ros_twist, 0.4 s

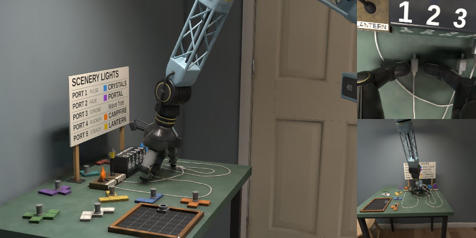R 763 -118 5, 23 -17 -96, -43 -90 6, 21, tips 0 -23 157, 30 124 157, 0 22 160, -30 124 157. Camera 852 1381 465, -11 -98 -18, -99 11 1

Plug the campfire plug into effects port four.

twist: {linear: {x: 0.000, y: 0.000, z: 0.000}, angular: {x: 0.00, y: 0.00, z: 0.00}}
gripper: {position: 0.014}
thumb: {thumb_x: 0.000, thumb_y: 0.009, thumb_z: -0.001}
index: {index_x: 0.000, index_y: 0.000, index_z: 0.000}
middle: {middle_x: 0.000, middle_y: -0.013, middle_z: 0.000}
ring: {ring_x: 0.000, ring_y: 0.000, ring_z: 0.000}
